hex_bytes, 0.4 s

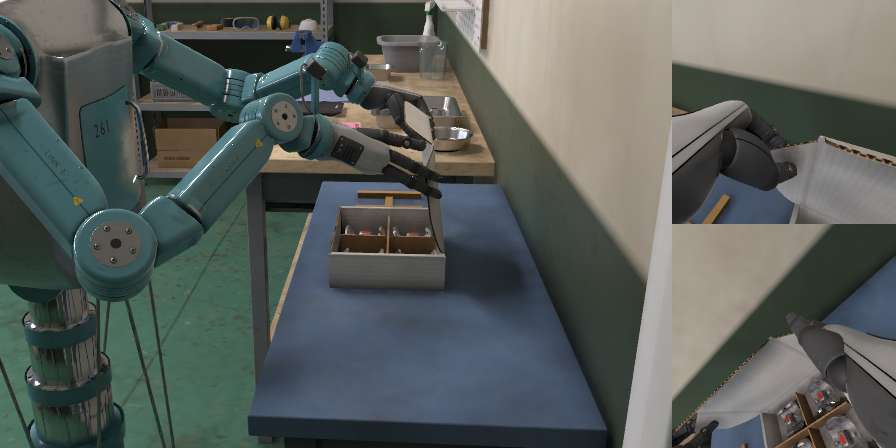R 76 290 1138, 39 19 90, 78 45 -44, 34, tips 55 104 74, 26 148 92, 4 158 96. L 160 329 1356, 43 71 -56, -81 3 -59, 0, tips 12 -42 123, 20 -53 124, 5 -58 127. Base. Camera 1400, 0 34 94, 100 1 0

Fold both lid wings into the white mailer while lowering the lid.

7C77458EB800800800B6B8008008008097DD8207FE7E18208688DD84FB3F80B49DFFF80D8148058068178018028127F0800800800
